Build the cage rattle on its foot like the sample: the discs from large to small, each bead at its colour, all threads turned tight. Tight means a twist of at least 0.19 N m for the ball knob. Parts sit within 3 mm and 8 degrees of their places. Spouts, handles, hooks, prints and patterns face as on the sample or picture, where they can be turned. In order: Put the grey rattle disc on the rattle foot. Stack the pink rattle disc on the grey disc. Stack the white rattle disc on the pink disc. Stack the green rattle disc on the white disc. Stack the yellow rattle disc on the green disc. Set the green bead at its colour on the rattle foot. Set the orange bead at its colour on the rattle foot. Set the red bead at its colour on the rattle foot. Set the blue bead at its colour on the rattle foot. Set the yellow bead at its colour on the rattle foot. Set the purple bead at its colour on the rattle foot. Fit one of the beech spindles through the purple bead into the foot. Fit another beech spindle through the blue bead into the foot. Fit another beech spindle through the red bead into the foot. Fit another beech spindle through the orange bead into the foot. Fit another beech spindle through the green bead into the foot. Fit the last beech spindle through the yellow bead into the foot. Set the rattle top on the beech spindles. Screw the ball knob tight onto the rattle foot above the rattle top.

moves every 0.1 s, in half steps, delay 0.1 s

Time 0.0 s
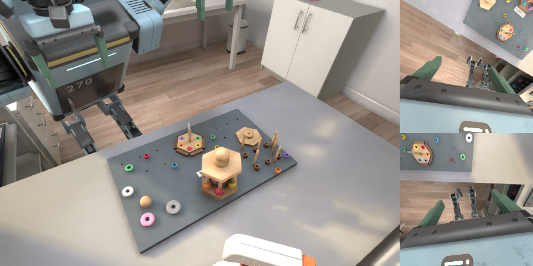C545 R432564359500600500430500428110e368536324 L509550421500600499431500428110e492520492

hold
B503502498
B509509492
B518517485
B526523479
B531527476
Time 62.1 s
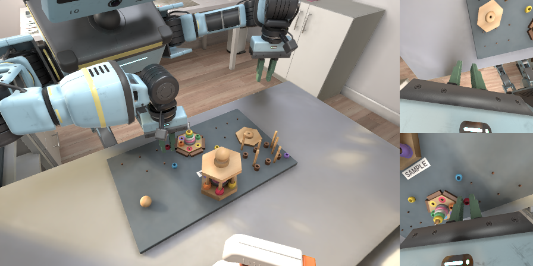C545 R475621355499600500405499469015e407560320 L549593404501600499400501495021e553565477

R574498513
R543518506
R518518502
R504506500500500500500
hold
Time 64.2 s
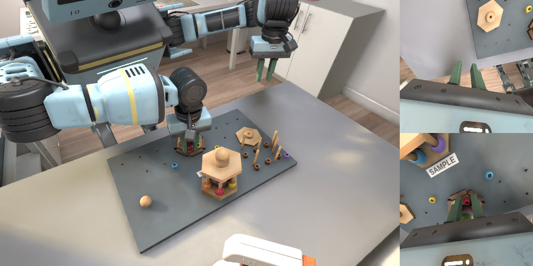C545 R491624358499600500405500469022e420563327 L549593404501600499400500495021e553565477

R467470465
R450486445
R451502446
R467512463500500500505e463504479
R486512482e482500491
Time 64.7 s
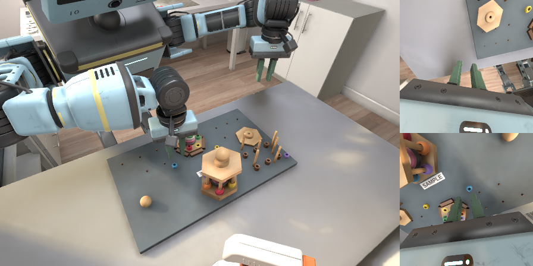C545 R481619347500600500405500469022e410561321 L549593404501600499400501495021e553565477

R496502495
hold
hold
hold
R500520500
R500538500
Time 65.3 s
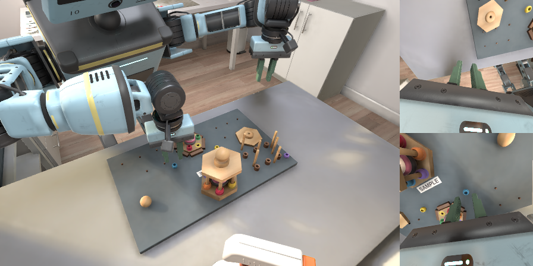C545 R480620345500600500405500469027e407561320 L549593404501600499400500495021e553565477

R501540498 L500500500
R500530500
R500516500
hold
hold
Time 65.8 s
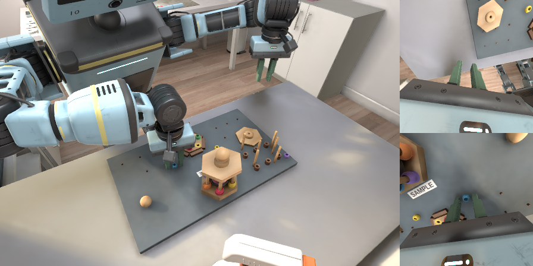C545 R480628345500600500405500469027e408565319 L549593404501600499400500495021e553565477

R500500500500500500484
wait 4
R500500500500500500495
R500500500500500500504
hold
hold
R490486515
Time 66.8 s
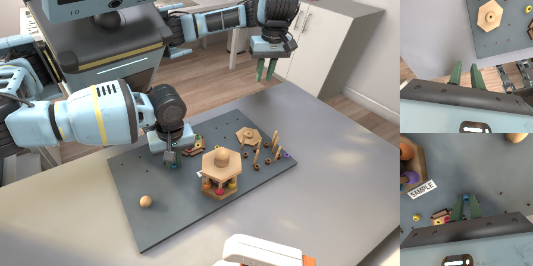C545 R480628345500600500405500469015e408565319 L549593404501600499400500495021e553565477

R478474536
R462472561
R457476584e497474505
R488478591e527470521
R529476586
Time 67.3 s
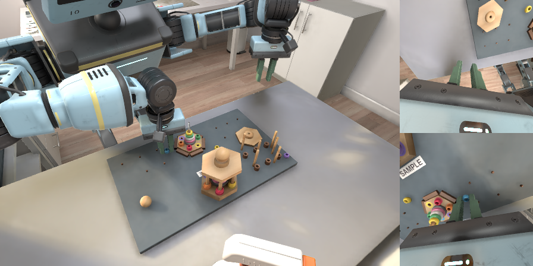C545 R473623358500600500405500469015e406561320 L549593404501600499400500495021e553565477

R568478569
R587484545
R570504525
R540522511
R517520503
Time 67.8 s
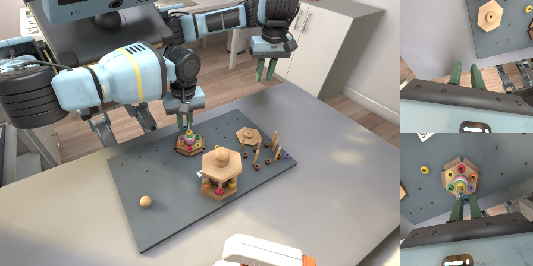C545 R488619374499600500405499469015e424558332 L549593404501600499400500495021e553565477

hold
hold
hold
R500506500
R500514500
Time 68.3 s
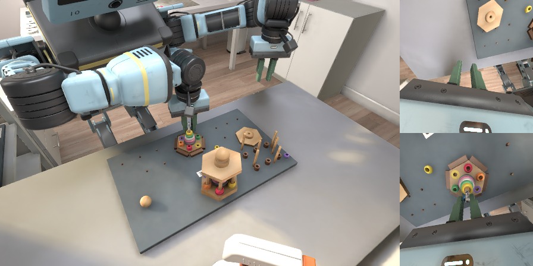C545 R490621375500600500405500469015e425560332 L549593404501600499400500495021e553565477

R500516500
R500512500
R500506500
hold
hold
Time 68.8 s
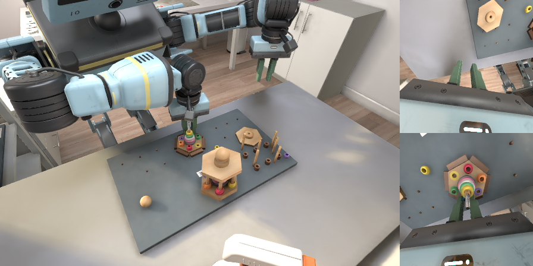C545 R490624375500600500405500469015e426562332 L549593404501600499400500495021e553565477

R500500500500498500510
R500500500500498500506
hold
hold
R500488500
R500466500e497476505
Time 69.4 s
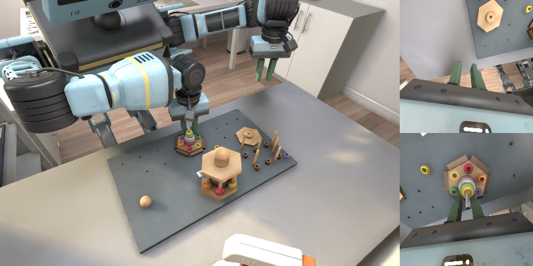C545 R490625375500600500405500468021e426562332 L549593404501600499400500495021e553565477

R492446495 L490506489500494500500
R478438486 L472516469497486501500
R457446471 L456528446496478500506e500494462
R433460456 L443536429496470500500
R415472447 L435542419496464500500
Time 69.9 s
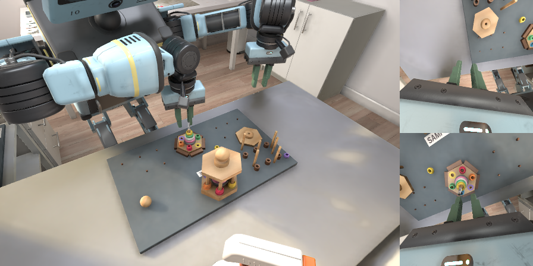C545 R485612371500600500405500468021e420554330 L544597398501600497401500485027e553565472

R412478445 L433544418494464499500
R413480443e403494458 L432544420492464497500
R415478440e403492467 L434544421494464499500
R423478435e404498473 L437542420494464499500
R433476423e408506478 L435544419495464497500
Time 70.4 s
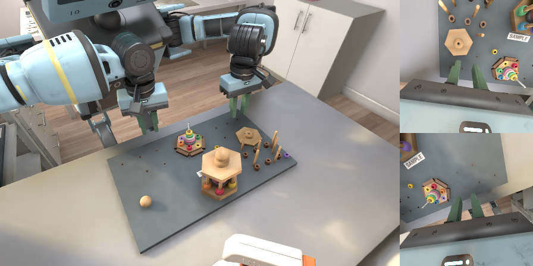C545 R462605356500600500405500468021e394552318 L526608376504600493412500453027e551566451

R443474415e418510484 L442542431495468497500
R449474412e424508490 L458538450495476497500
R452474411e430508494 L478528472497486498500
R453474414e438510497 L493512489497494501500
R459478422e449510499 L499504497
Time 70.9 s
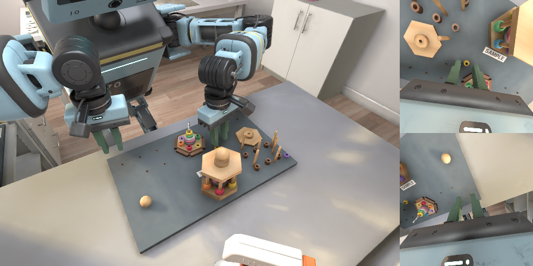C545 R446598333500600500405500468021e372554314 L513619359509599491426500433027e544568433

R467484439500500500500e464506501 L500500500500500500500
R479490461
hold
R499498497
hold
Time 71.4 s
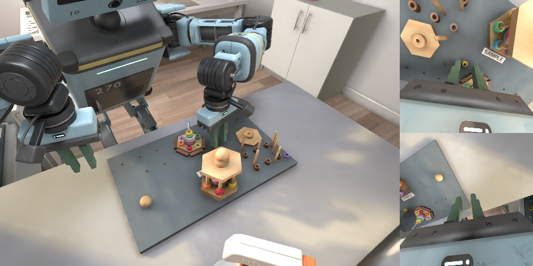C545 R438594319500600501405500468021e363556314 L512619359508599490427500432027e544568433

hold
L501520503
L501536503
L502538501e503514502
L500528500e502508501
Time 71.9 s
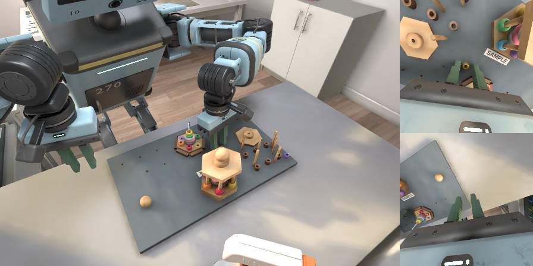C545 R438594319500600500405500468021e363556314 L513624359508599491427500432027e545570433

L500516500
hold
hold
L500498500500500500484
hold
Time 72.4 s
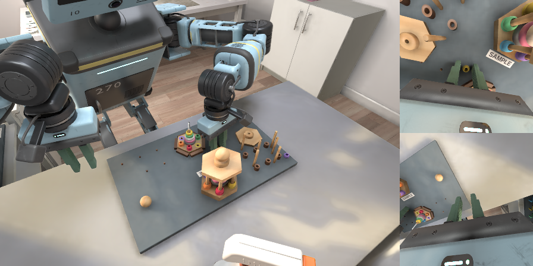C545 R438594319500600500405500468021e363556314 L513627359508599491427500432027e545571433

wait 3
L500500500500500500495
L500500500500500500504
hold
hold
L488486500500494500500
L476472501500486500500
L457470504500478500500
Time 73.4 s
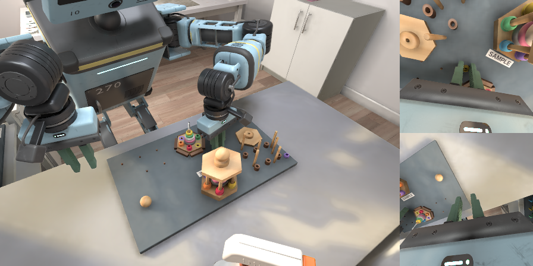C545 R439594319500600500405500468021e363556314 L513627359508599491427500431015e544571432

L445476505500472500500
L446484507500474500500
L456492506502478501500
L475498503
L493500500500496500500
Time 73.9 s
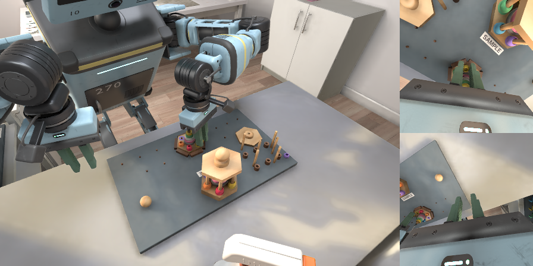C545 R438594319500600500405500468021e363556314 L499620361510599493445500416015e540567426

L500500500
hold
hold
L500506500
L500514500e500500500
L500516500
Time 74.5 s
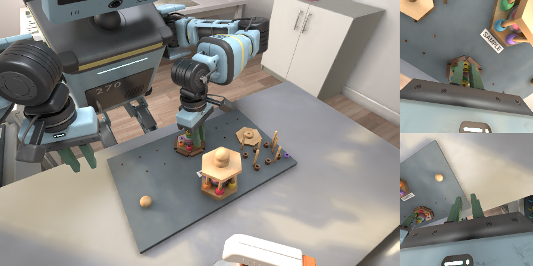C545 R438594319500600500405500468021e363556314 L498620361510599493447500415015e540567426

L500512500
hold
L500502500
hold
hold
L500500500500500500510
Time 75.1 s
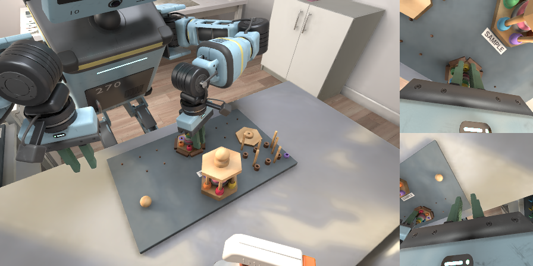C545 R438594319500600500405500468021e363556314 L498623361510599493447500415015e540568426

L500500500500500500507
hold
hold
L503488499
L508464498500498500500
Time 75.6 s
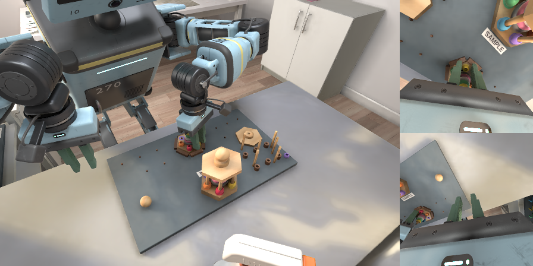C545 R438594319500600500405500468021e363556314 L498623361510599493447500415022e540568426

L533452497501492503500
L566454492502484504500
R502500501 L592460489502478504500
L600462487502476504500
L602466488501476506505e509490520
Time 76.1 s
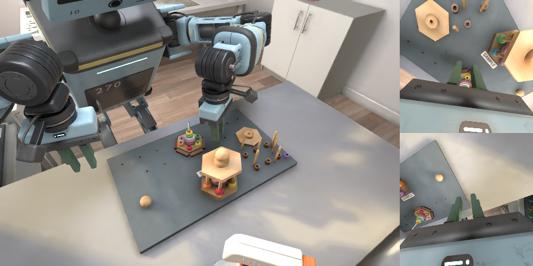C545 R439594319500600500405500468021e363556314 L514611359508600496458499409022e542564430

L603472487501476506500e505488515
L605482488502476504500
L606492486502478504500
L606502486502478504500
L604508485500476504500
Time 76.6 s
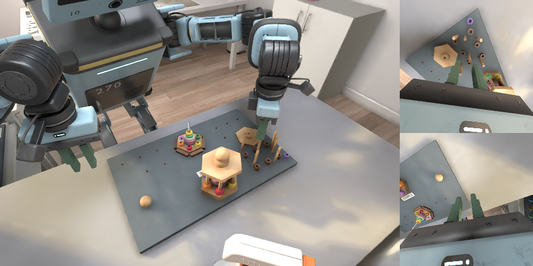C545 R439594319500600500405500468021e363556314 L543606355503600499480500402027e543563433

L592524489501478503500
L572544491501482503500
L545556493499488502500
L519556496e503522495
L503542499
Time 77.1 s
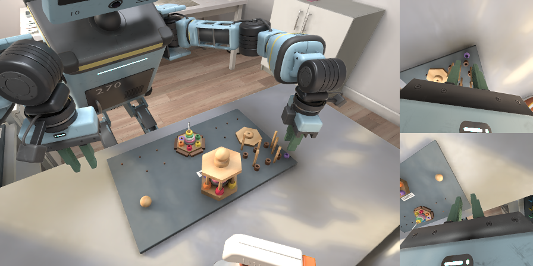C545 R439594319500600500405500468021e363556314 L562616353499600499496499400027e541569427

hold
L500504500
hold
hold
L500518500500498500500
L500536500
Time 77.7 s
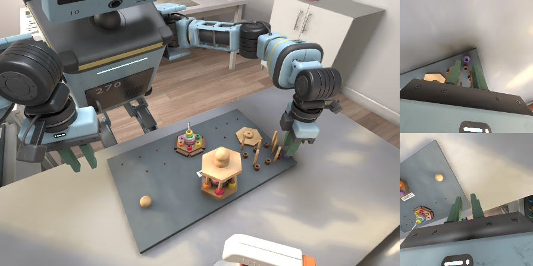C545 R439594319500600500405500468021e363556314 L562620353500600499496499400027e542571428

L500538500
L500530500
L500516500
hold
hold
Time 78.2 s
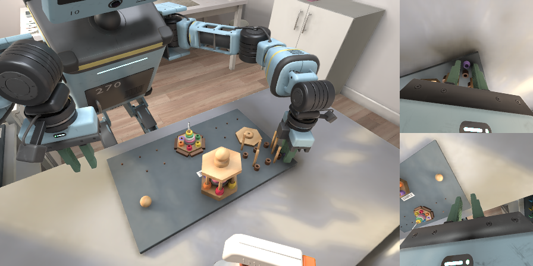C545 R439594319500600500405500468021e363556314 L562628353500600499497499400027e543575428

L500500500501500498484
hold
hold
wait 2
L500500500499500502495
L500500500499500502504
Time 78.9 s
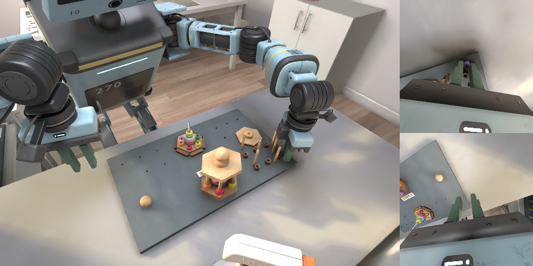C545 R439594319500600500405500468021e363556314 L562628353501600500497500400015e542575428

L502500501500500500500
hold
L500488500
L500464500
L498446499
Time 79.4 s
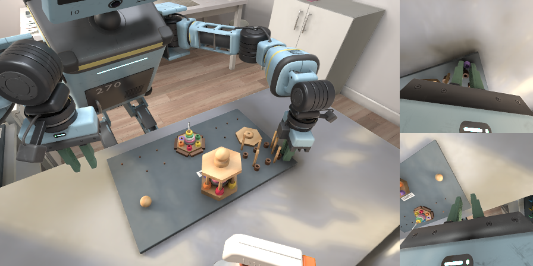C545 R439594319500600500405500468021e363556314 L562627353500600499497499400015e543575428

L498438499
L496436500e492462495
L489434503500504500500
L462442507500508500500
L428458516502512501500
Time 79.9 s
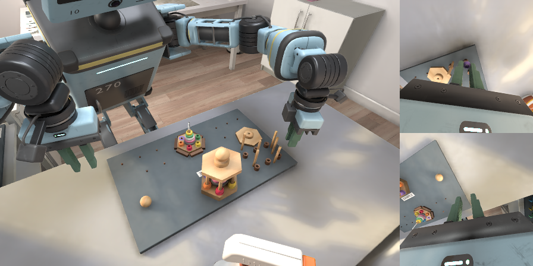C545 R439594319500600500405500468021e363556314 L561610353500600499495499400015e541566428

L416474518502512501500
L427488515500510500500
L438496513500510500500
L443498512502508501500e503492511
L443496512501508503500e502492508
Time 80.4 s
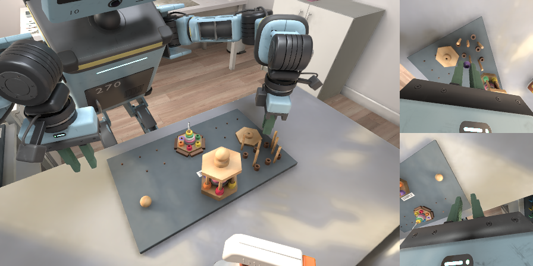C545 R439594319500600500405500468021e363556314 L542603357501600499485499401015e544563434

L443496512499508502500e501492506
L443496512500508500500
L443496512502508501500
L443494512502508501500
L442496513500508500500
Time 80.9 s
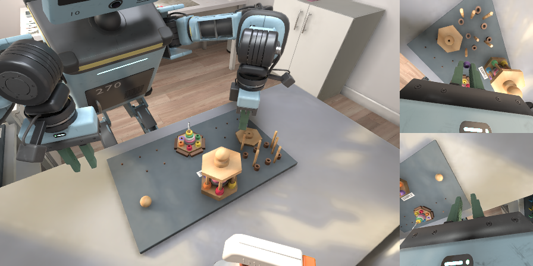C545 R439594319500600500405500468021e363556314 L526602360500600500478500403015e544561435

L443496512500508500500
L443496512499508502500
L443498512500508500500
L443498512500508500500
L443496512502508501500
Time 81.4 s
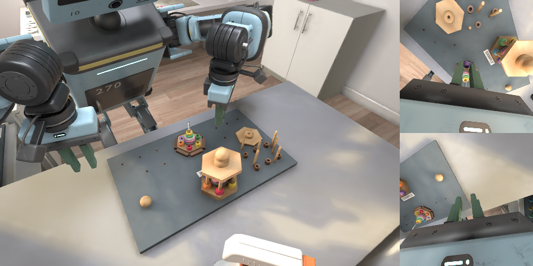C545 R439594319500600500405500468021e363556314 L510601364501600499470499405015e542560433

L445494513502508501500e490488489
L432498514500510500500e485482483
L410500519500514500500
L413516519500514500500
L439542514499514502500
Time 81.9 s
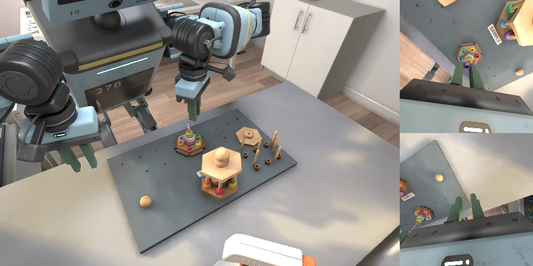C545 R439594319500600500405500468021e363556314 L494601367501600500463500407015e538557428

L470562507501510503500
L490566501
L497562501
L500554500
L500538500
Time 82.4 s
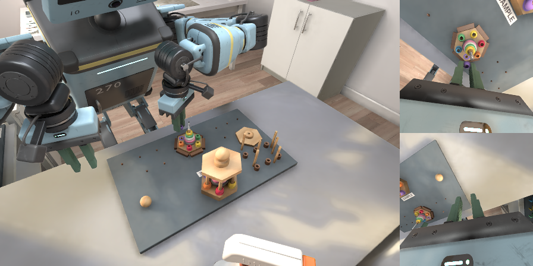C545 R439594319500600500405500468021e363556314 L483616369500600500455500411015e538564424

L500518500
hold
hold
L502508501
L502514501
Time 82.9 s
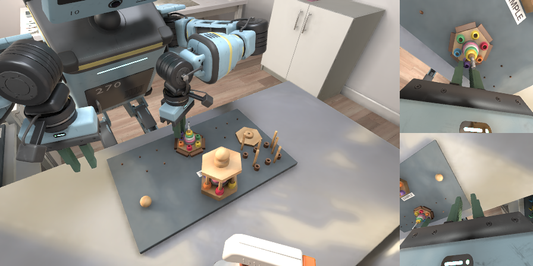C545 R439594319500600500405500468021e363556314 L483621369500600500455500411015e538567423

L500516500
L500512500e500500500
L500506500
hold
hold
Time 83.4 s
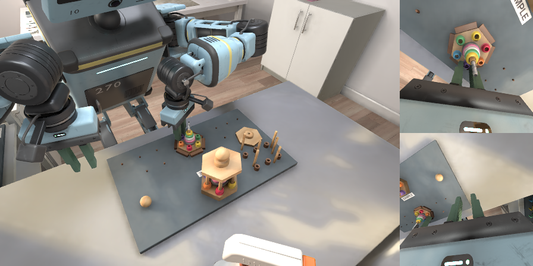C545 R439594319500600500405500468021e363556314 L483624369500600500455500411015e539568423

L501500498500500500510
L500500500500500500506
hold
L500500500
L500488500
L500466500
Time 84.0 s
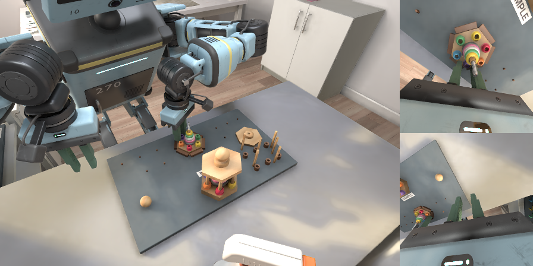C545 R439594319500600500405500468021e363556314 L483624369500600500455500411021e539568423

L500448500
L500440500
L504436498
L511434497500502500500e495462508
L532440494500504500497
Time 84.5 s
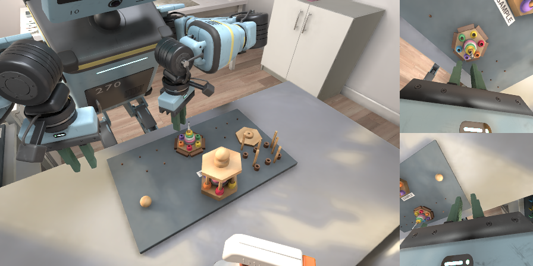C545 R439594319500600500405500468021e363556314 L483610369500600500455500411021e538562424

L562458487500504500500
L587476481500504500500
L600488480500504500500
L603494479501504498500
L603494479501506498500
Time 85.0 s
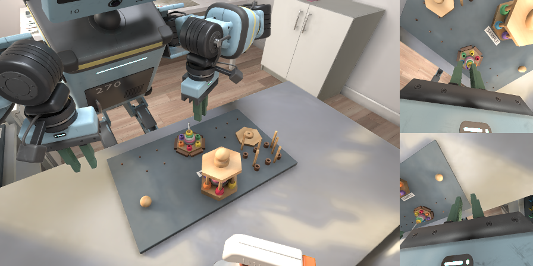C545 R439594319500600500405500468021e363556314 L501600366500600499451499413018e541559431

L600496480498506499500
L603496479498504499500e508502514
L582508483498504499500e504504505
L549526490e506512506
L522530495
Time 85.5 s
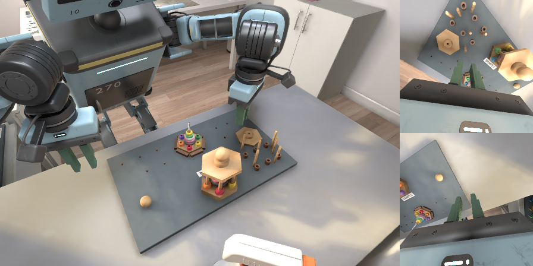C545 R439594319500600500405500468021e363556314 L528599361500600499447499415018e544561435

L508514498501500498500
hold
hold
hold
L497516501
